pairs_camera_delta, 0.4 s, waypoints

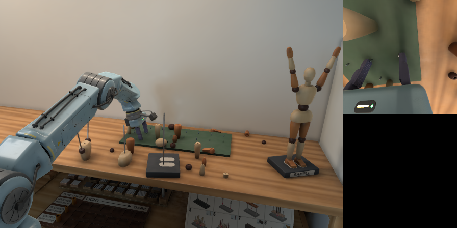R -133 97 1229, 24 93 27, -24 33 -91, 67. Camera 541, 2 -94 -34

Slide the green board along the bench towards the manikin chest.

position x=-148 y=-12 z=+23 rotation rx=+0.1 ry=-1.1 rz=+0.2 grip=-9
